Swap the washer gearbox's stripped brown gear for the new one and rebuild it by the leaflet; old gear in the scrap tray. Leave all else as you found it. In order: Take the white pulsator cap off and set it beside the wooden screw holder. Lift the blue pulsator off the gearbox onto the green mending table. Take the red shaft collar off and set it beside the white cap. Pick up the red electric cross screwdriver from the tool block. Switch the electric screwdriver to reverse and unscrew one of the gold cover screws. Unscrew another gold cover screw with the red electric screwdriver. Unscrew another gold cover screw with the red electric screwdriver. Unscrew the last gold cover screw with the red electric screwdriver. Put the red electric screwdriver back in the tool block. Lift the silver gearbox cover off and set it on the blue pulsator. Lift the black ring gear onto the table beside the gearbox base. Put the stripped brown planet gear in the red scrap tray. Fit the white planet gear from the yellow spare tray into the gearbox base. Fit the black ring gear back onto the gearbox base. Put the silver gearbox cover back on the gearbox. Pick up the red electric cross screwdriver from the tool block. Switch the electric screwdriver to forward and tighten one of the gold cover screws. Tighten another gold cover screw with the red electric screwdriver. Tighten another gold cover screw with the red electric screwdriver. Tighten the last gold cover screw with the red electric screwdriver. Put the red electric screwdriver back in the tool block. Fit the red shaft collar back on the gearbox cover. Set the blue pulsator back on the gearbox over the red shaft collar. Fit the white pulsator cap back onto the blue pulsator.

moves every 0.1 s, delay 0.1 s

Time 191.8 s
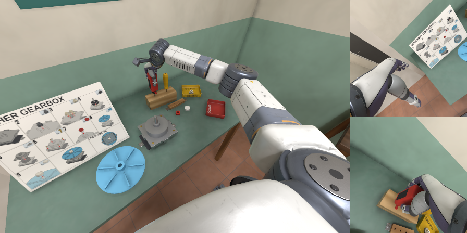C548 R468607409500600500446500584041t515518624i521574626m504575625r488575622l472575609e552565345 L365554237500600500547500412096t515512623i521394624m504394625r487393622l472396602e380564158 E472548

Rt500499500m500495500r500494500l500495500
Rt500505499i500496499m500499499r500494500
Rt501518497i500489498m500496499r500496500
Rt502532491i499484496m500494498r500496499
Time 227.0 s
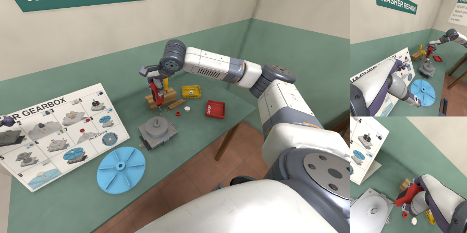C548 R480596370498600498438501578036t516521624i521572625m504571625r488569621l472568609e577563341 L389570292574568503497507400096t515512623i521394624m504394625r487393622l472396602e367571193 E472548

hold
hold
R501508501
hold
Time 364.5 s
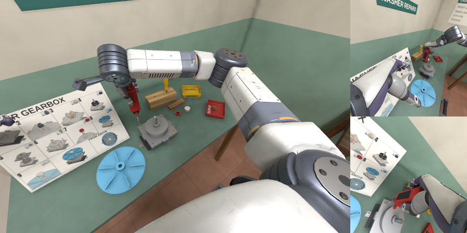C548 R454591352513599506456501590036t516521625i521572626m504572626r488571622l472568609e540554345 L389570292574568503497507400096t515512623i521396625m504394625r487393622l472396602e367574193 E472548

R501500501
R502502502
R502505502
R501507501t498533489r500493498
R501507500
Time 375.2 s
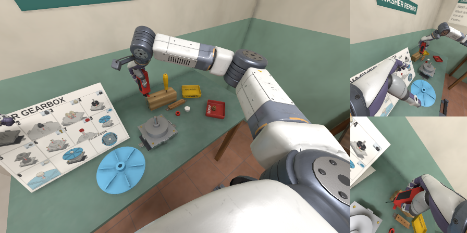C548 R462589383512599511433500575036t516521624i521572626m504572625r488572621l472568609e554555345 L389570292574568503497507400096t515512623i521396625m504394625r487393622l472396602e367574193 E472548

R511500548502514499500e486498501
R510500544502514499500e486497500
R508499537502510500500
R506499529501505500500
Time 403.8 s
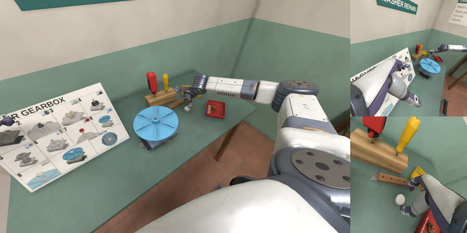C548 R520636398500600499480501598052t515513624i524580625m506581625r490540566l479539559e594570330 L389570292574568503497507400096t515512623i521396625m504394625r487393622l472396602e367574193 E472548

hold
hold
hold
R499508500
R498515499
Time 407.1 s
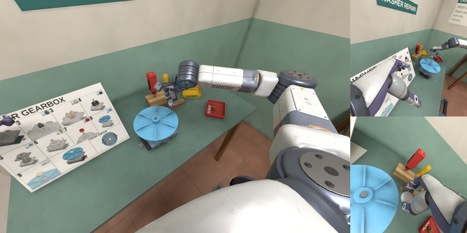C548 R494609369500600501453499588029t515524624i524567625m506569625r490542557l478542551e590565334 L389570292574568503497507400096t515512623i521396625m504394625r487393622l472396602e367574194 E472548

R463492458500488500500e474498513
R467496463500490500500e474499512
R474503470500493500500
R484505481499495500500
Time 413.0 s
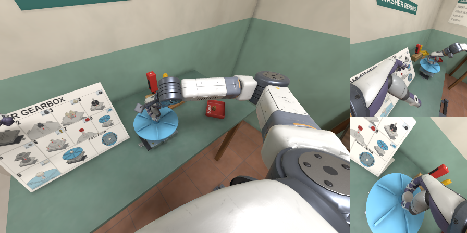C548 R478613349500600500438499578025t517526624i524565625m506568625r490543556l478542551e577569340 L389569292574568503497507400096t515512623i521396625m504394625r487393622l472396602e367574194 E472548

hold
R501499500500501500500t501528490i498487496m499485494
R501498499t500509498i499496499m500495499
Rt500499500i500501500m500501500
R500498500500499499500t500497500i500503500m501503500
R500499500t500495500i500505500m500505500
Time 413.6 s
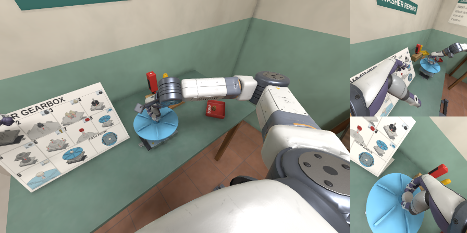C548 R478613349499600500439499579028t517524624i524566625m506569625r490543556l478542551e577569339 L389569292574568503497507400096t515512623i521396625m504394625r487393622l472396602e367574194 E472548

R500498500t499486500i500515500m500515500r500500503l500500503
R500494500t498487500i499516500m500511500r500499504l500499504
R500488500t498493500i500509500m500506500r500496505l501498506
R500482500t499500500i500501500m500499500r500498505l501499503
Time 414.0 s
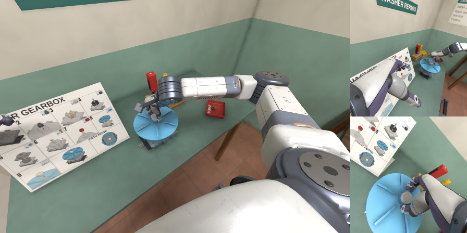C548 R478612349500600500438500578052t516513625i524579625m506581625r490543559l478541553e576568340 L389569292574568503497507400096t515512623i521396625m504394625r487393622l472396602e367574194 E472548

R501478500r500500504
R505471501r500501503l500500502
R511464502500501500500t499495500i500506500m500506500r500500502
R521461505500503500500t499490500i500510500m500510500r500500502
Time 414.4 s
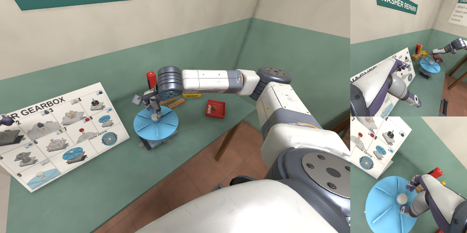C548 R478604349500600500438500578053t516513624i524581625m506580625r490541564l478540557e577565340 L389569292574568503497507400096t515512623i521396625m504394625r487393622l472396602e367574194 E472548

R531463507499505500500r500499501
R536465508499506500500l501500501e529481488
R536467508500506500500m500502500r500500501
R530473507500504500500
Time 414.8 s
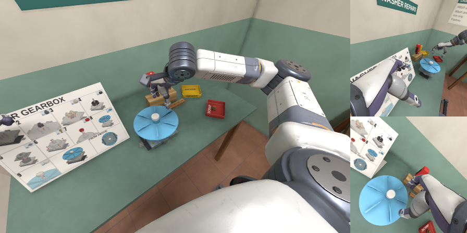C548 R489589352500600500442500582072t515503625i524590625m506590625r490540566l478540559e585558337 L389569292574568503497507400096t515512623i521396625m504394625r487393622l472396602e367574194 E472548

R522480505500503500500l500499501
R512489503
hold
hold
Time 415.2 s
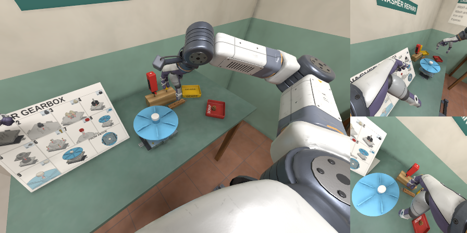C548 R498581354500600500446500584073t514503624i524590625m506591625r490541566l479539560e592554333 L389569292574568503497507400096t515512623i521396625m504394625r487393622l472396602e367574194 E472548

hold
hold
hold
hold
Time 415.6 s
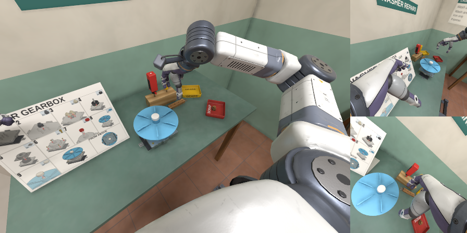C548 R498580354500600500446500584073t514503624i524590625m506591625r490541566l479539560e593554333 L389569292574568503497507400096t515512623i521396625m504394625r487393622l472396602e367574194 E472548

hold
hold
hold
hold
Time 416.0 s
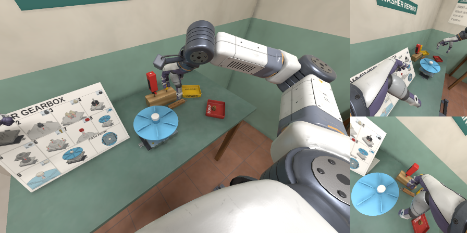C548 R498580354500600500446500584073t514503624i524590625m506591625r490541566l479539560e592554333 L389569292574568503497507400096t515512623i521396625m504394625r487393622l472396602e367574194 E472548

done
